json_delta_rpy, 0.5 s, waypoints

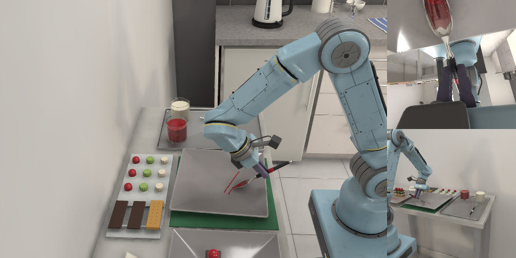R 365 11 81, -64 4 -77, -6 -100 -1, 9. Camera 507 718 728, 6 -81 -58, -100 -6 -2

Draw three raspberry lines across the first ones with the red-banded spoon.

{"arm": {"position": {"x": -8.3, "y": -15.6, "z": 0.5}, "rotation": {"roll": -0.1, "pitch": 0.0, "yaw": 0.0}, "grip": 0.01}}
